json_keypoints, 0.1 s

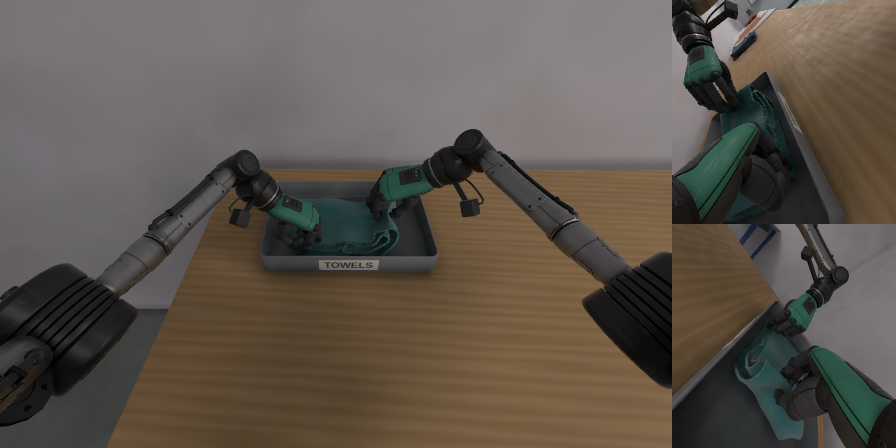R 655 -109 72, 28 13 -95, -2 99 13, 5, tips 17 41 122, 21 62 125, 4 61 125, -13 57 122, -28 58 109. L 601 69 20, 1 1 -100, -3 100 1, 0, tips 21 -44 80, 17 -49 125, 6 -43 74, -10 -40 66, -22 -39 59. Base. Head 0 36. Camera 135 0 519, 74 0 -67, 0 -100 0
{"right": {"points": [621.6, -125.2, 186.3, 655.4, -122.1, 70.5, 655.0, -96.8, 73.9], "thumb": [16.5, 40.9, 122.2], "index": [21.4, 62.1, 125.3], "middle": [3.7, 60.8, 124.9], "ring": [-12.8, 56.8, 122.2], "little": [-27.5, 57.8, 109.4]}, "left": {"points": [600.8, 67.9, 139.6, 601.1, 79.2, 19.8, 601.8, 59.3, 19.5], "thumb": [21.5, -44.4, 80.1], "index": [17.1, -48.6, 124.7], "middle": [6.2, -43.4, 74.2], "ring": [-10.0, -40.0, 66.3], "little": [-22.3, -39.1, 59.4]}, "base": [0.0, 0.0, 0.000], "head": [-0.002, 0.627]}

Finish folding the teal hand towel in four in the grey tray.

{"right": {"points": [621.9, -126.7, 185.9, 655.6, -120.9, 70.4, 655.3, -101.0, 73.1], "thumb": [17.3, 54.6, 116.9], "index": [20.7, 50.2, 121.3], "middle": [4.0, 55.9, 122.9], "ring": [-12.7, 55.7, 121.9], "little": [-27.5, 57.7, 109.4]}, "left": {"points": [601.2, 68.4, 137.9, 601.1, 80.0, 18.1, 601.8, 60.1, 17.8], "thumb": [21.5, -44.6, 80.0], "index": [16.2, -52.7, 125.4], "middle": [6.3, -43.1, 74.4], "ring": [-10.0, -40.0, 66.5], "little": [-22.3, -38.6, 60.1]}, "base": [0.0, -0.1, 0.000]}
